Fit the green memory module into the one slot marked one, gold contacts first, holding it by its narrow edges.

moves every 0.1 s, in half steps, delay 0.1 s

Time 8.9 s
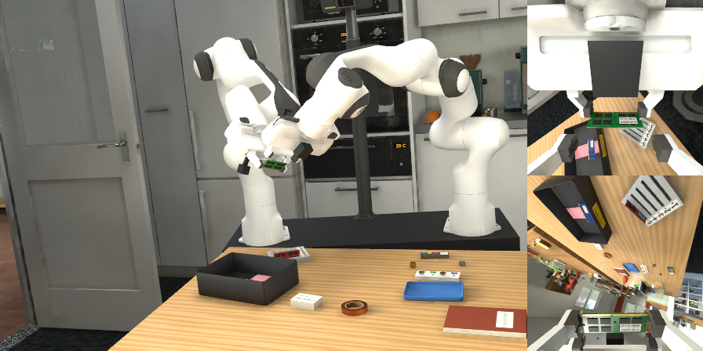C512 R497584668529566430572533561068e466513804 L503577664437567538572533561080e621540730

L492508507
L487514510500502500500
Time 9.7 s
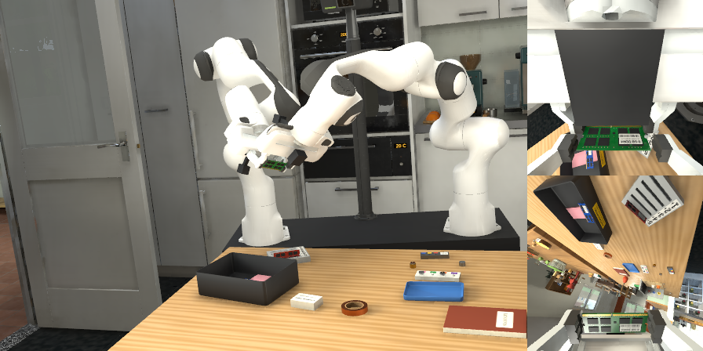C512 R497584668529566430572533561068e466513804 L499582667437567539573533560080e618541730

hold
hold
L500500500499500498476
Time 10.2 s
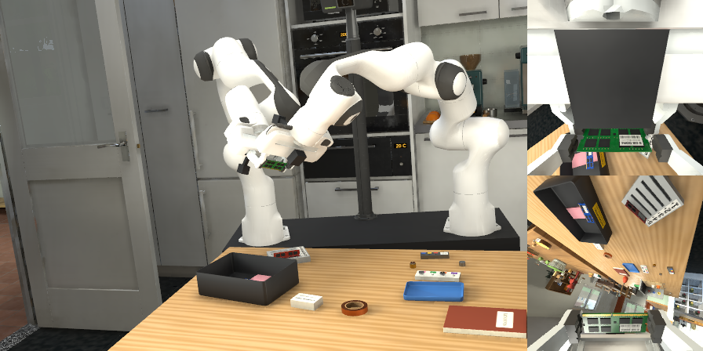C512 R497584668529566430572533561068e466513804 L499582667438568539573533560080e618542730

hold
hold
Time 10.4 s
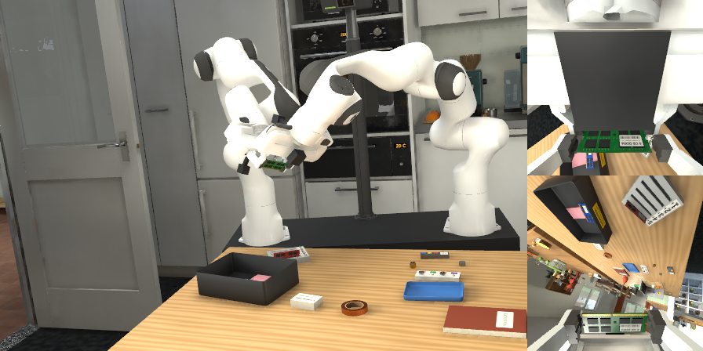C512 R497584668529566430572533561068e466513804 L499582667438568539573533560074e618542730

hold
hold
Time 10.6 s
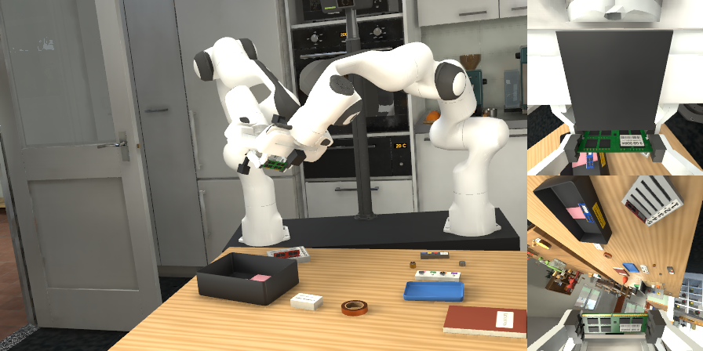C512 R497584668529566430572533561068e466513804 L499582667438568539573533560069e618542730

hold
R500500500
hold
hold
R500500500500500500511
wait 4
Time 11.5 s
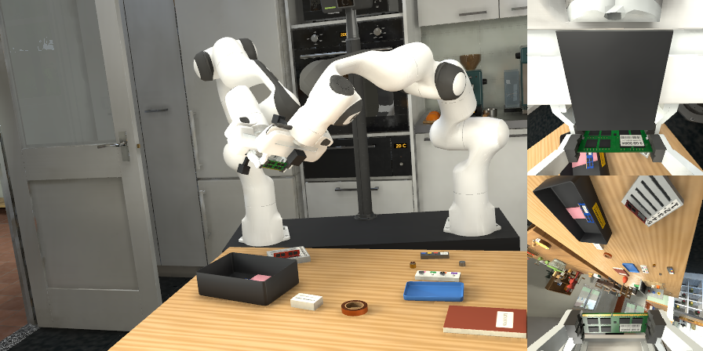C512 R497584668529566430572533561079e466513804 L499582667438568539573533560069e618542730

hold
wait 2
R498494507 L502498499
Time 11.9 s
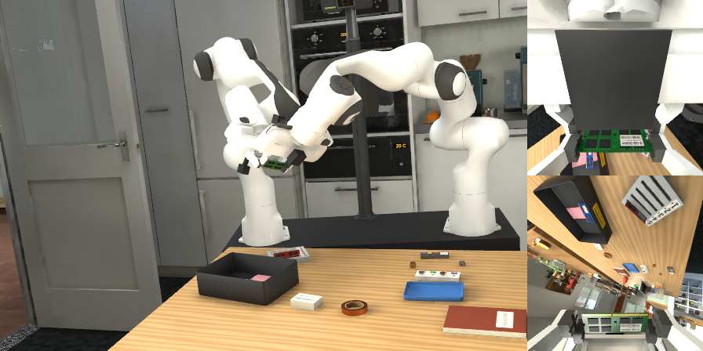C512 R497584668529566430572533561079e466513804 L499582667438568539573533560069e618542730

R494486514 L504498499498502501500
R484476522 L504500499494506502500
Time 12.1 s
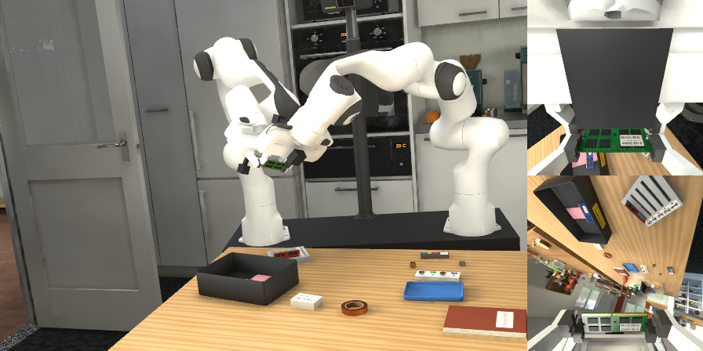C512 R497583669529566430572533561079e465513806 L499582667438568539573533560069e618541730

R474468523501500502500 L504506499487514504500
R454466514 L502516499473528506500
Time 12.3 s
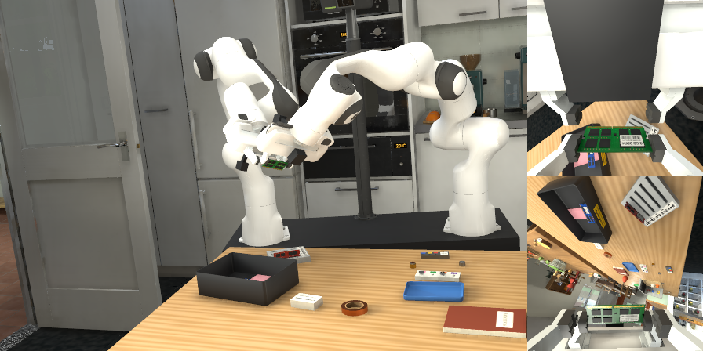C512 R495580672528566430572533561079e465514812 L500582667438569538575536556069e619541730

R439466500503502503500 L501526502461540508500
R426466490503504503500 L497534503455548510500
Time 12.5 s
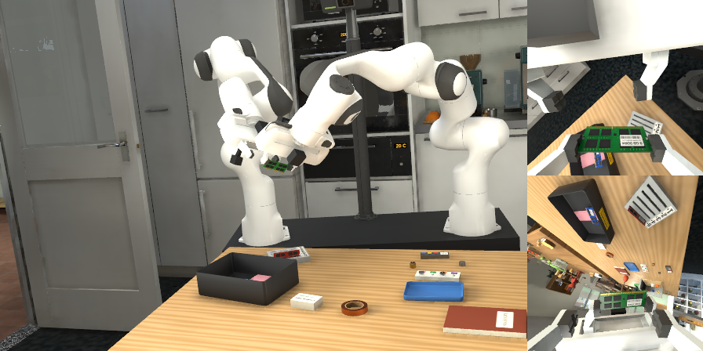C512 R489577673528567431572534561079e464514815 L500584667441572537580545541069e618542730

R426464485504504505500 L500536506453552510500
R422468484504504505500 L499536503453554510500
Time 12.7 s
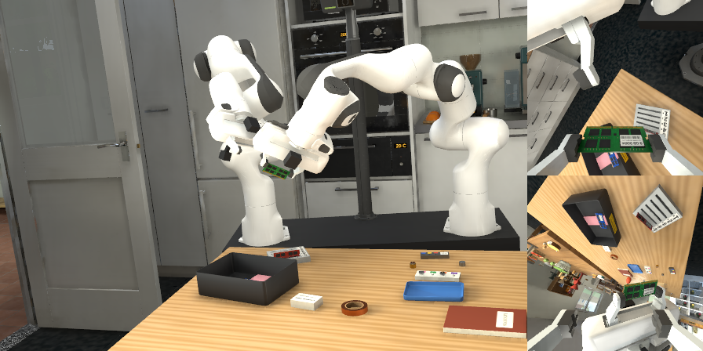C512 R481573671525568431572534560079e464514816 L500588667445576535583553515069e617543730

R429470487503504503500 L499538503454556508500
R445476490501504504500 L499538503454558508500
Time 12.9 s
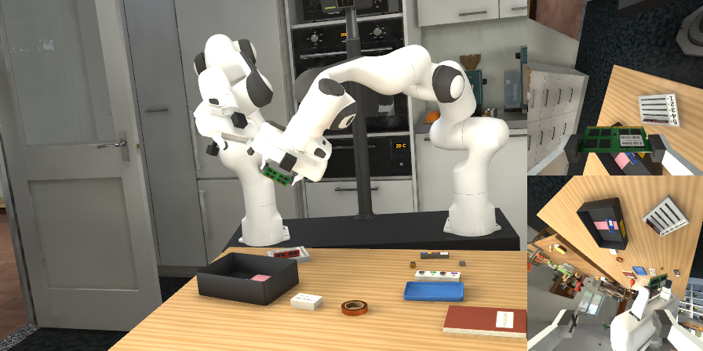C512 R472569670523569432572534560079e464514816 L500592668449580533581557486069e616544730

R466484492 L499536504456558507500
R486494496 L501536504460560506500
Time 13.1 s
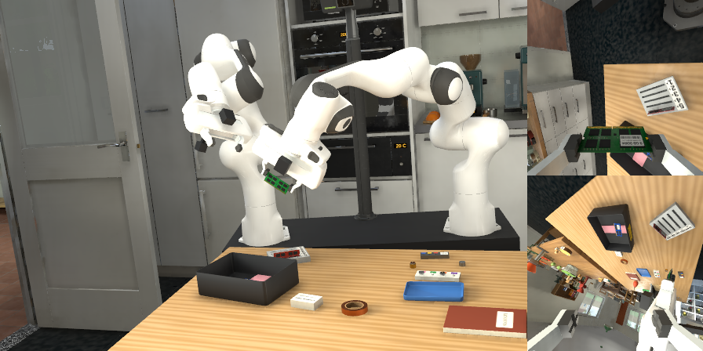C512 R467567669522570432573535559079e464514816 L500596668454584529573555458069e615544730

R496500499500502500500 L499536503461562504500
L499536503463562503500
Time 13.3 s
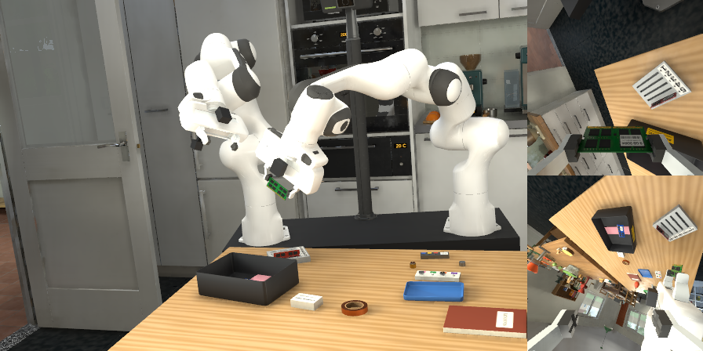C512 R466566669521570432573535559079e464514816 L500600668459587527558548434069e614546729

R500500500 L499534504465562502500
L499538504467564502500
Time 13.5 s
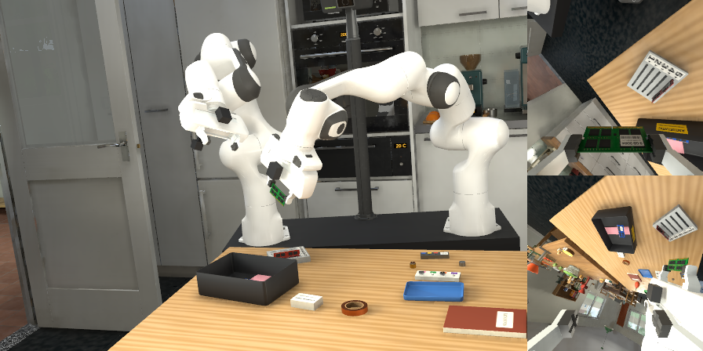C512 R466566669521570432573535559079e464514816 L500604669464590523539537416069e613547729

L499536504467566502500
L499536503470566499500
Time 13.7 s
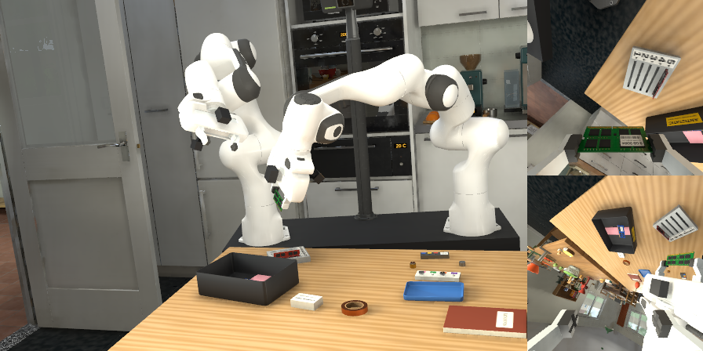C512 R466566669521570432573535559079e464514816 L500608669469593520515526404069e612548729

L499536504472566496500
L499538504474568496500
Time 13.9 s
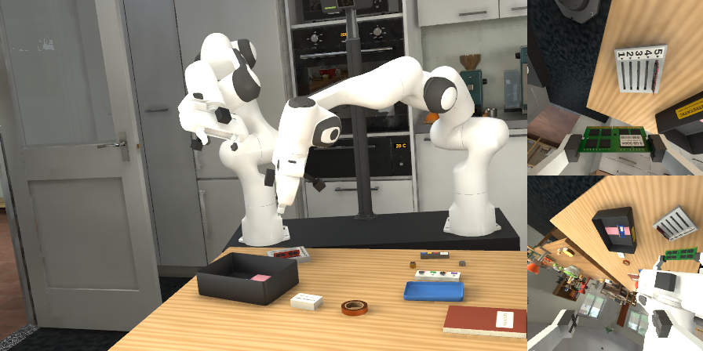C512 R466566669521570432573535559079e464514816 L499612670475595517489514402069e611550729

L501534502476568497500
L501536502479568494500
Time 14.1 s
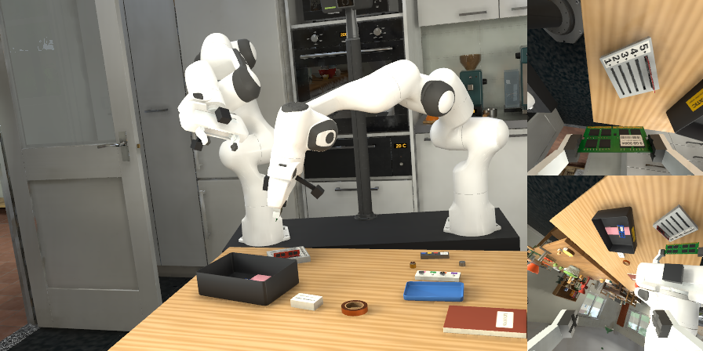C512 R466566669521570432573535559079e464514816 L499616670480597513462505407069e609552728

L499536504481570493500
R500500500 L497536505482572491500
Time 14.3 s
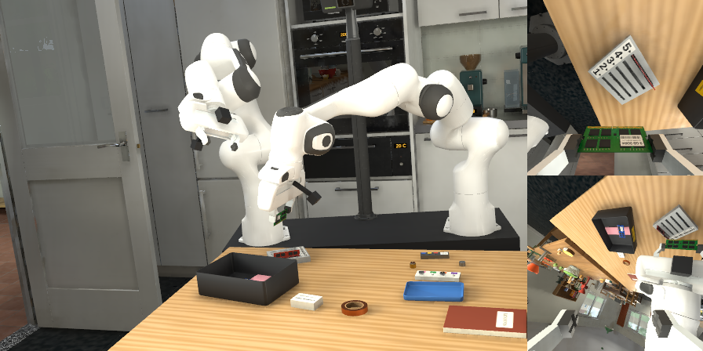C512 R466566669521570432573535559079e464514816 L500620670485598510439499421069e608554728

L501534502482570491500
L501536502486566490500
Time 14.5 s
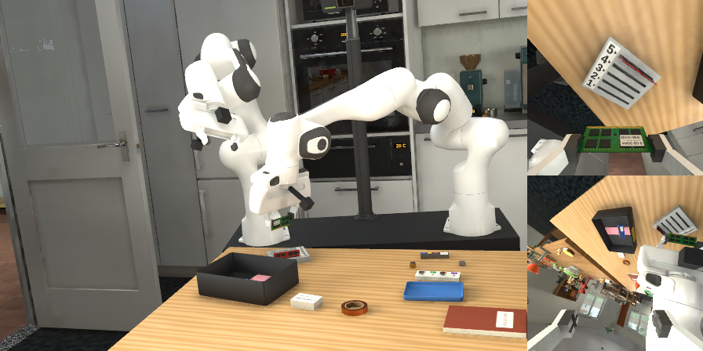C512 R466566669521570432573535559079e464514816 L499624671491599507419497442069e606557728

L501536502489562491500
L499540504491546492500
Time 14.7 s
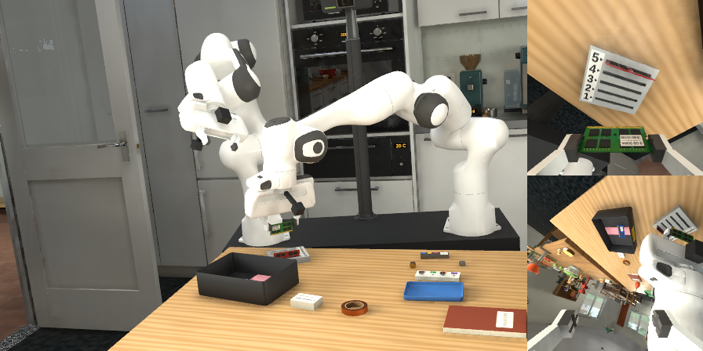C512 R466566669521570432573535559079e464514816 L499628671496600504406498465069e604559728

L499538503494528495500
L498528501497514497500
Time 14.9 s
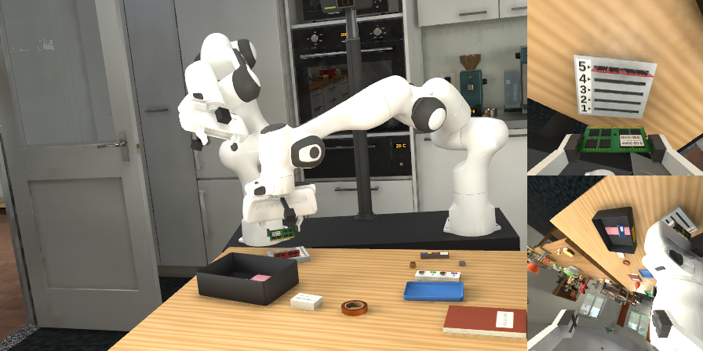C512 R466566669521570432573535559079e464514816 L499633671499600501402499480069e603561728

L500520500
L500508500
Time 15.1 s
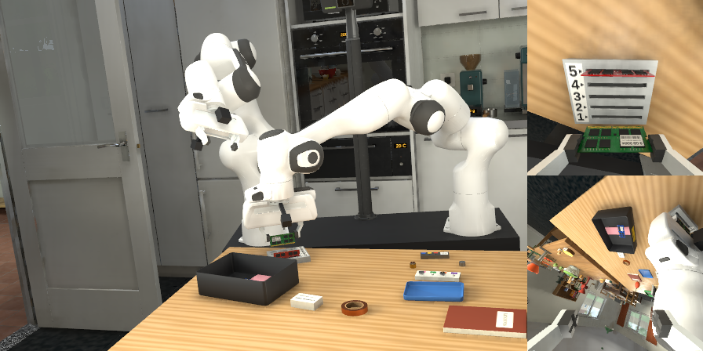C512 R466566668521570432573535559079e464514816 L499636671500600500401500484069e603562728

hold
hold
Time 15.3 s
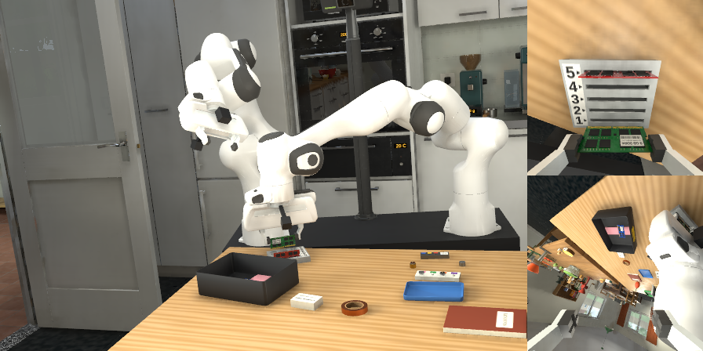C512 R466566669521570432573535559079e464514816 L499636671500600500401500484069e603562728

hold
L500500500
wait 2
L499504498
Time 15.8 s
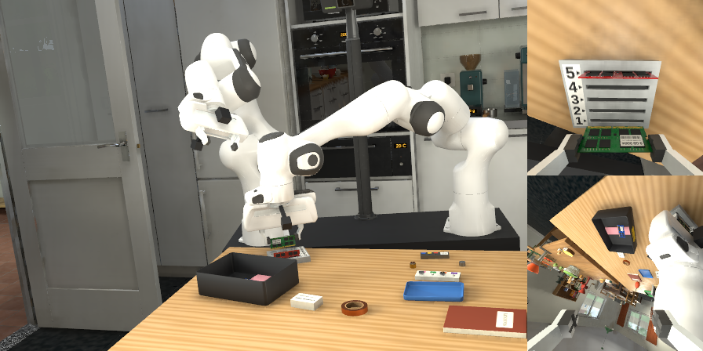C512 R466566669521570432573535559079e464514816 L499636671500600500401500484069e603562728

L497510499501502502500
L497514499
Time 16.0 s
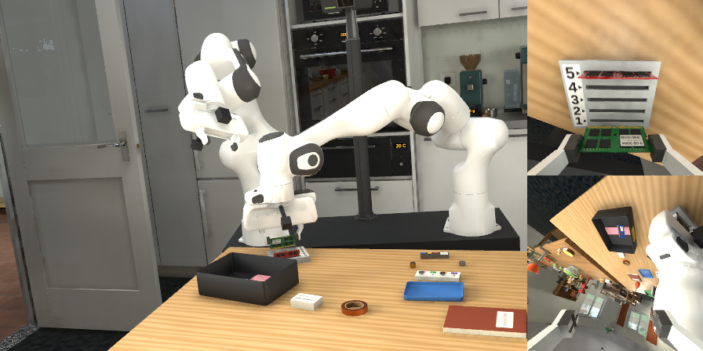C512 R466566669521570432573535559079e464514816 L499637671500600500401500484069e603563727

L500512500
L500510500
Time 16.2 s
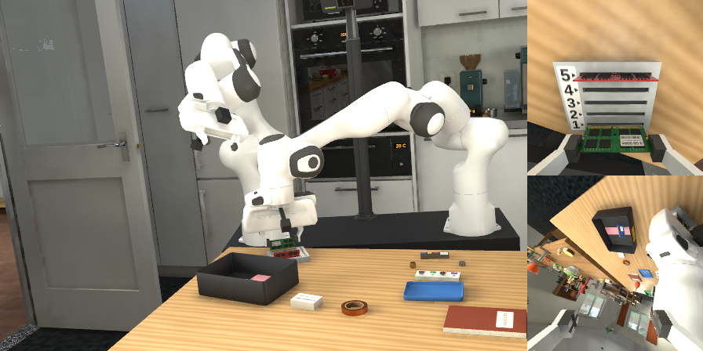C512 R466566669521570432573535559079e464514816 L499638671499600500401499485069e603563727

L500510500
L500510500
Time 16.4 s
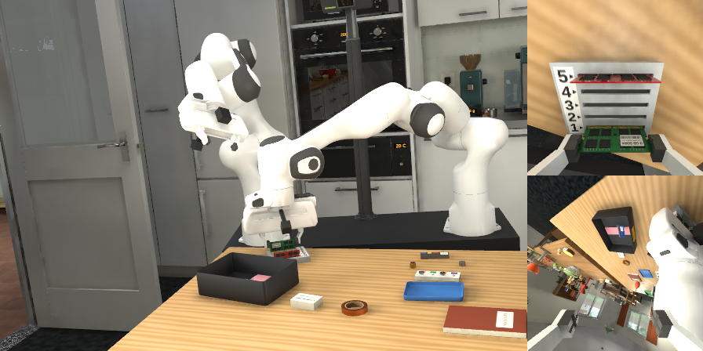C512 R466566669521570432573535559079e464514816 L499639671499600500401499485069e603564727

L500508500
hold
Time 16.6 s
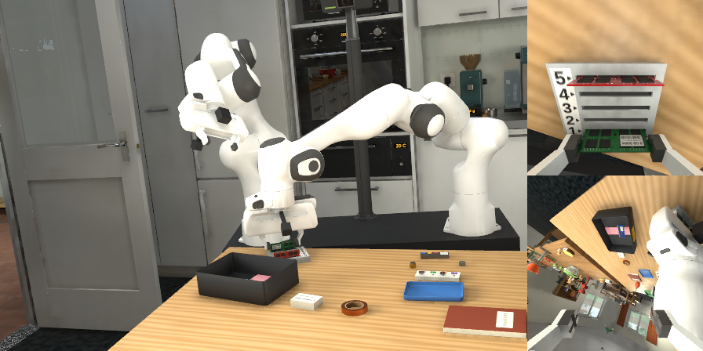C512 R466566669521570432573535559079e464514816 L499640671499600500401500485069e603564727

hold
hold
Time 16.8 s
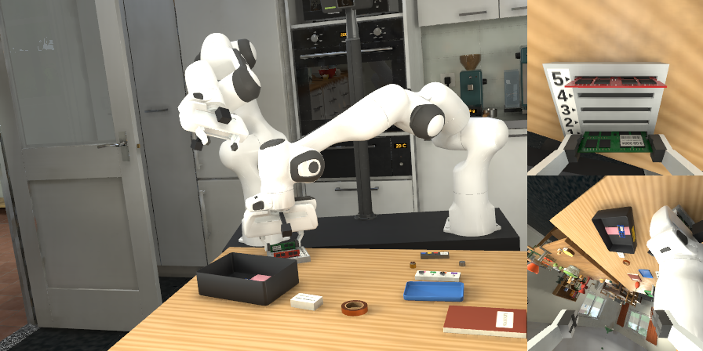C512 R466566669521570432573535559079e464514816 L499641671499600500401499485069e603564727

L500502500
L500506500
L500508500
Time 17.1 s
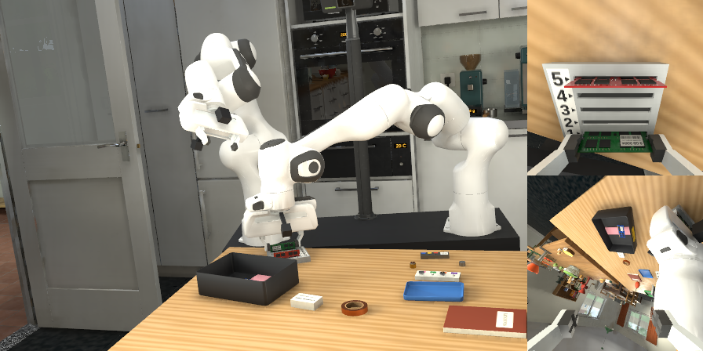C512 R466566669521570432573535559079e464514816 L499641671499600500401499485069e602565727

L500506500
L500506500
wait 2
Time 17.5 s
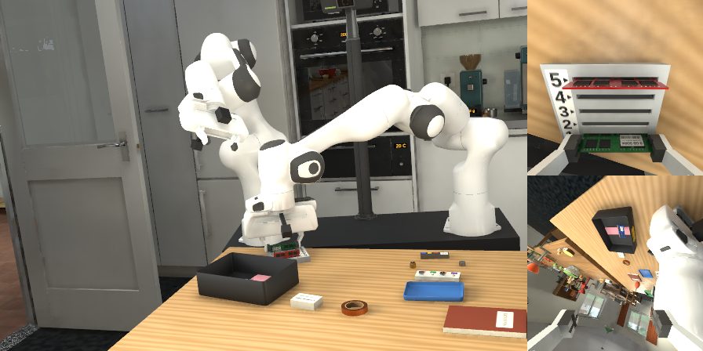C512 R466566669521570432573535559079e464514816 L499641671499600500401500485069e602565727

L500504500500500500511
L500502500
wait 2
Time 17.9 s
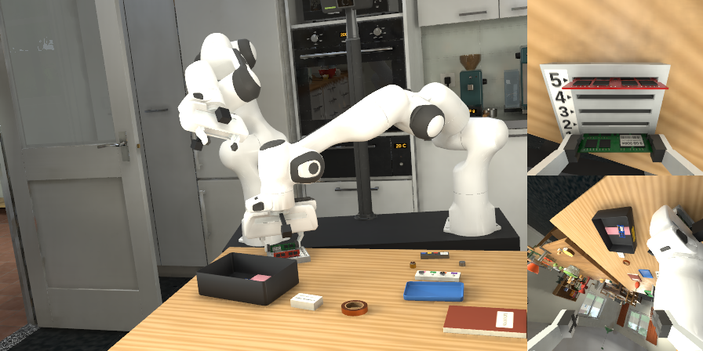C512 R466566669521570432573535559079e464514816 L499642671499600500401500485080e602565727

hold
hold
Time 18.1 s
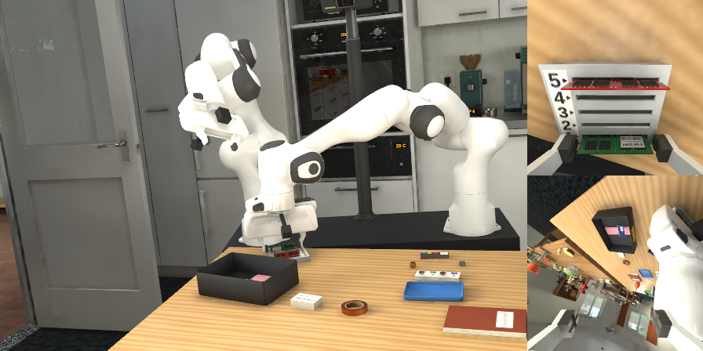C512 R466566669521570432573535559079e464514816 L499642671500600500401500485080e602565727

hold
L500492500
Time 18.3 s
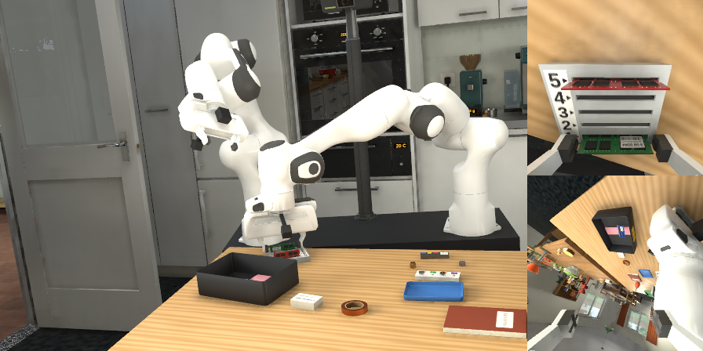C512 R466566669521570432573535559079e464514816 L499642671499600500401500485080e602565727

L500480500
L500458500
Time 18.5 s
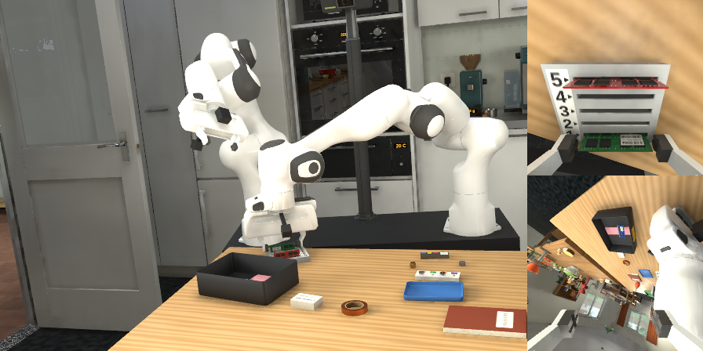C512 R466566669521570432573535559079e464514816 L499640671499600500401499485080e603564727

L500440500
L500424500
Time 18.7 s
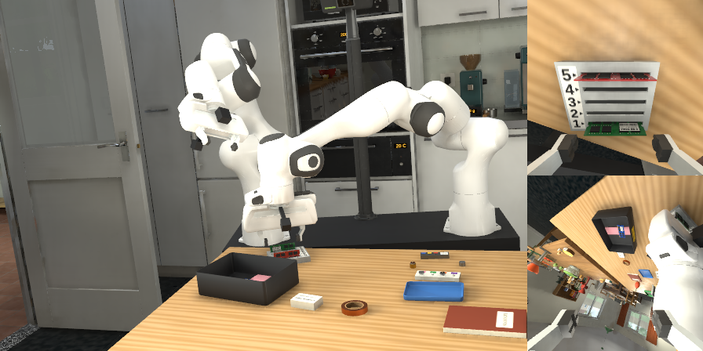C512 R466566669521570432573535559079e464514816 L499633671499600500401499485080e603562728

L500418500
L500432500
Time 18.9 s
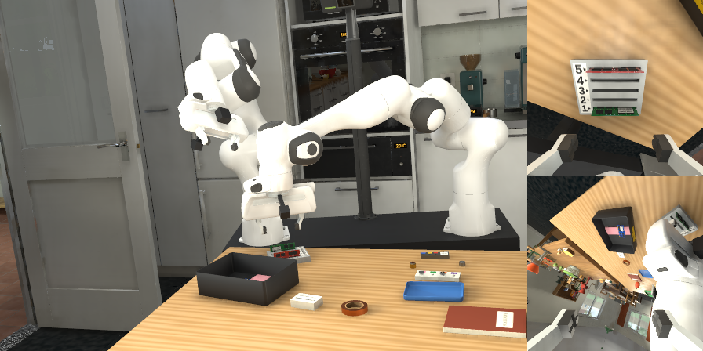C512 R466566669521570432573535559079e464514816 L499624671499600500401499485080e604559729

L500456500
L500482500
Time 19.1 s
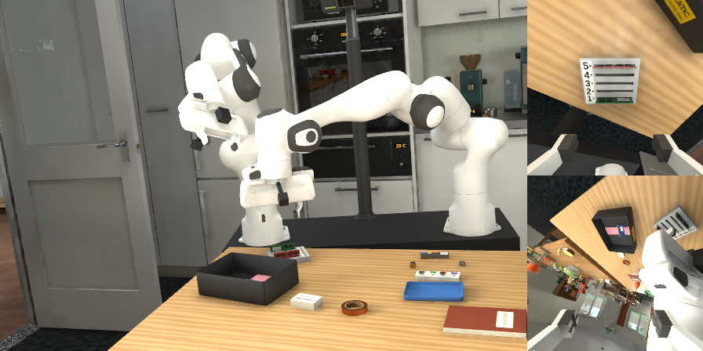C512 R466566669521570432573535559079e464514816 L499619671499600500401499485080e604558730

hold
hold
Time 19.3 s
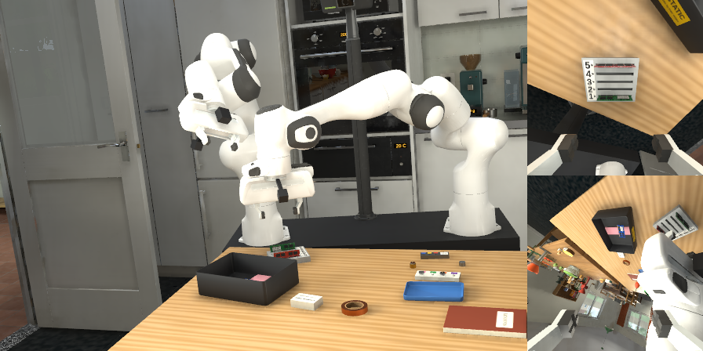C512 R466566669521570432573535559079e464514816 L499618671499600500401499485080e604558730

hold
hold
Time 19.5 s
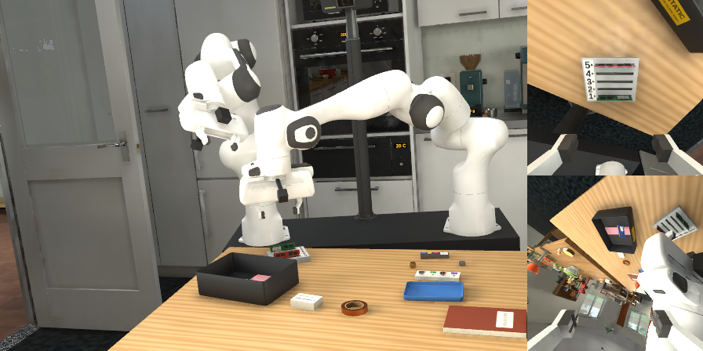C512 R466566669521570432573535559079e464514816 L499618671499600500401499485080e604558730

hold
hold
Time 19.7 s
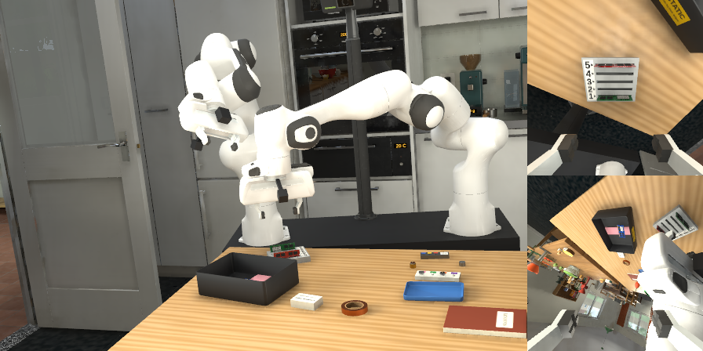C512 R466566669521570432573535559079e464514816 L499618671499600500401499485080e604558730

hold
hold
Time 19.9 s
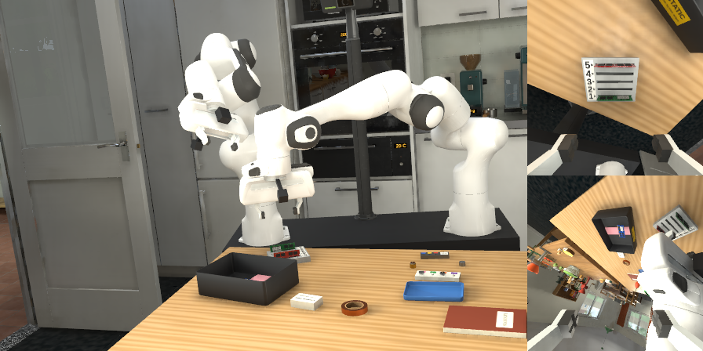C512 R466566669521570432573535559079e464514816 L499618671499600500401499485080e604558730

hold
hold
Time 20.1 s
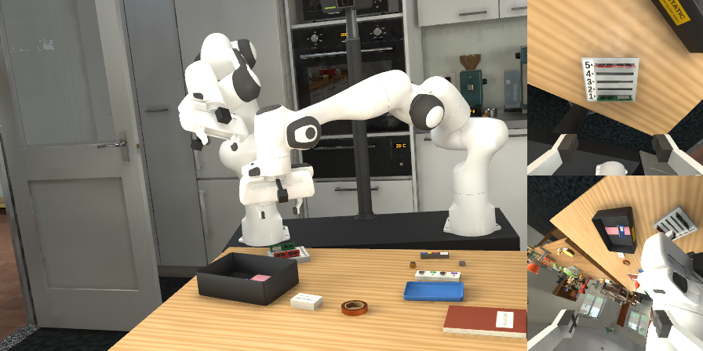C512 R466566669521570432573535559079e464514816 L499618671499600500401499485080e604558730

done
